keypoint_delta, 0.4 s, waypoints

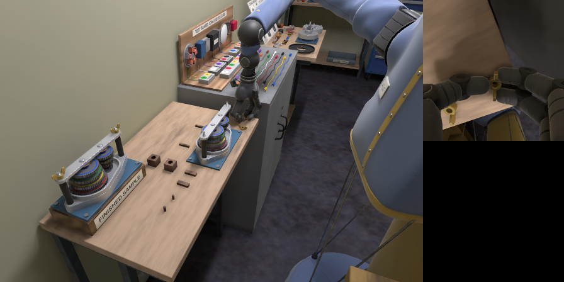R 141 654 1070, 0 100 0, 76 0 65, 7, tips 0 -16 157, 15 13 159, -15 13 160. Base. Camera 656, 0 58 81, 100 0 0

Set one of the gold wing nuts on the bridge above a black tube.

R500486499504500505494500496t500504499i500496499m500498499 B500500500
